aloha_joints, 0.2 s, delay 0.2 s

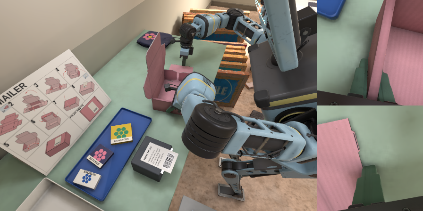R joints 135 58 -98 105 -85 88 -134, 521 -315 12, 0 1 -100, 0 -100 -1, 0. L joints 150 25 -115 119 73 -69 99, 522 82 23, 47 1 -88, 1 -100 0, 9. Torso joints 264. Base. Camera 423 593 641, 19 -63 -75, -96 -27 -2
[2.621, 0.428, -2.014, 2.074, 1.276, -1.200, 1.720, 0.08, 2.354, 1.009, -1.718, 1.827, -1.487, 1.530, -2.333, 0.00, 0.264, 0.000, 0.000, 0.000]

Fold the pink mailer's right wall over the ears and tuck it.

[2.599, 0.423, -2.047, 2.100, 1.186, -1.191, 1.778, 0.07, 2.289, 1.116, -1.613, 1.764, -1.267, 1.411, -2.510, 0.00, 0.263, 0.000, 0.000, 0.000]
